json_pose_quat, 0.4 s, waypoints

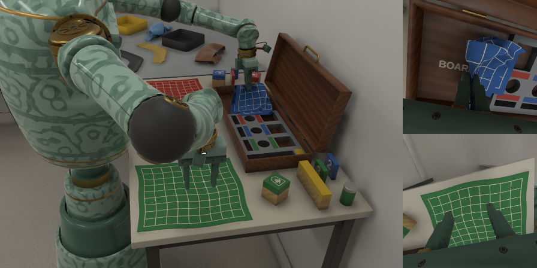R 279 -298 933, -1 0 -100, -100 9 1, 55. L 605 233 896, 8 -11 -99, -7 -99 11, 4. Base. Camera 103 -958 1537, 21 80 -56, 97 -25 1
{"right": {"position": [0.279, -0.298, 0.933], "rotation": [0.002, 0.675, -0.738, -0.003], "gripper": 0.055}, "left": {"position": [0.605, 0.233, 0.896], "rotation": [0.055, 0.997, -0.032, 0.041], "gripper": 0.004}, "base": [0.000, 0.000, 0.000]}

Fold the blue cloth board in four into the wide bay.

{"right": {"rotation": [0.002, 0.676, -0.737, -0.002]}, "left": {"position": [0.607, 0.270, 0.866], "rotation": [0.087, 0.995, -0.031, 0.040], "gripper": 0.006}}
